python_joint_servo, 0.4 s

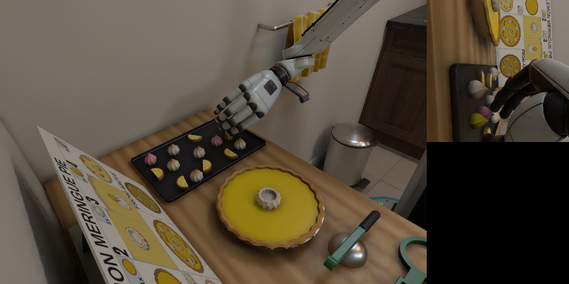R joints 70 37 104 -64 -60 5, 471 -580 909, 47 -60 -65, 87 46 20, 38, tips 21 37 177, 30 96 178, 6 96 178, -18 97 173, -39 100 155. Torso joints 517. Camera 991 -122 1370, -56 -57 -60, -68 73 -6
arm.servo_j([1.227, 0.646, 1.822, -1.114, -1.054, 0.089])
arm.gripper.move(0.038)
arm.move_thumb(0.021, 0.037, 0.177)
arm.move_index(0.030, 0.096, 0.178)
arm.move_middle(0.006, 0.096, 0.178)
arm.move_ring(-0.018, 0.097, 0.173)
arm.move_little(-0.039, 0.100, 0.155)
torso.move(0.517)

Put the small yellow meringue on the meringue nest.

arm.servo_j([1.225, 0.684, 1.818, -1.083, -1.061, 0.046])
arm.gripper.move(0.029)
arm.move_thumb(0.021, 0.042, 0.176)
arm.move_index(0.029, 0.092, 0.178)
arm.move_middle(0.006, 0.090, 0.178)
arm.move_ring(-0.018, 0.091, 0.173)
arm.move_little(-0.040, 0.093, 0.155)
